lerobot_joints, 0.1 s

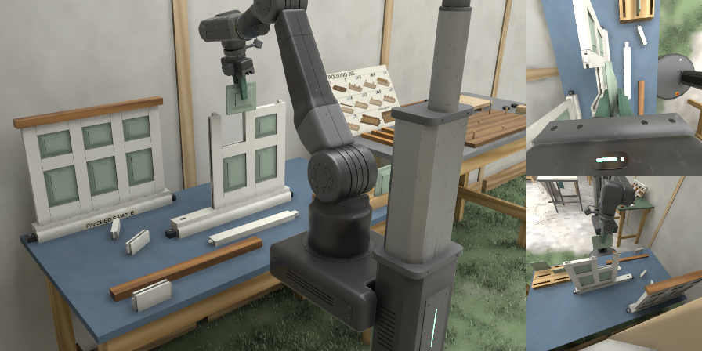R joints 6 41 56 -10 82 86, 652 -161 449, 0 -17 -99, -100 0 0, 12. Torso joints 519. Base. Camera -674 817 821, 73 -58 -37, -63 -78 0
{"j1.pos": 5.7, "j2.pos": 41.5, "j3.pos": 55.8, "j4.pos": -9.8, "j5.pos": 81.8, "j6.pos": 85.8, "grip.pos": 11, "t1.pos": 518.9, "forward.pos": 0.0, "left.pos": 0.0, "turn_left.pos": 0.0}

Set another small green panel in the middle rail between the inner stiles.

{"j1.pos": 5.7, "j2.pos": 42.6, "j3.pos": 53.9, "j4.pos": -9.8, "j5.pos": 82.6, "j6.pos": 85.7, "grip.pos": 0, "t1.pos": 518.9, "forward.pos": 0.1, "left.pos": -0.1, "turn_left.pos": 0.0}
